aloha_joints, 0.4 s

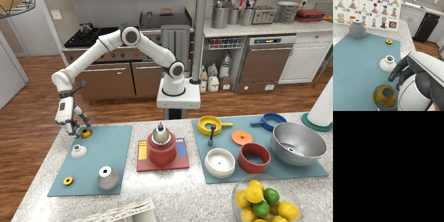R joints 61 40 79 25 73 -92, 510 -460 956, 1 34 -94, 100 -9 -3, 41, tips 22 24 170, 22 109 170, 9 62 105, -14 57 94, -30 55 84. Torso joints 529. Base. Camera 1152 64 1653, -76 -9 -64, -9 100 -3
[1.058, 0.705, 1.373, 0.443, 1.281, -1.598, 0.30, 0.022, 0.024, 0.170, 0.022, 0.109, 0.170, 0.009, 0.062, 0.105, -0.014, 0.057, 0.094, -0.030, 0.055, 0.084, 0.529, 0.000, 0.000, 0.000]

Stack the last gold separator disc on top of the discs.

[1.058, 0.733, 1.383, 0.472, 1.247, -1.619, 0.30, 0.022, 0.024, 0.170, 0.022, 0.109, 0.170, 0.009, 0.062, 0.105, -0.014, 0.057, 0.094, -0.030, 0.055, 0.084, 0.529, 0.000, 0.000, 0.000]
